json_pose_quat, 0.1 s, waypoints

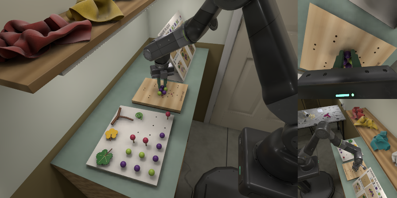R 568 -235 45, 0 0 -100, -85 -53 0, 19. Base. Camera 356 394 583, 31 -66 -69, -93 -37 -6
{"arm": {"position": [0.568, -0.235, 0.045], "rotation": [0.000, 0.874, -0.485, 0.001], "gripper": 0.019}, "base": [0.000, 0.000, 0.000]}

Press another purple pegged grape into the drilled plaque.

{"arm": {"position": [0.568, -0.235, 0.047], "rotation": [-0.001, 0.874, -0.486, 0.002], "gripper": 0.000}, "base": [0.001, 0.000, 0.000]}
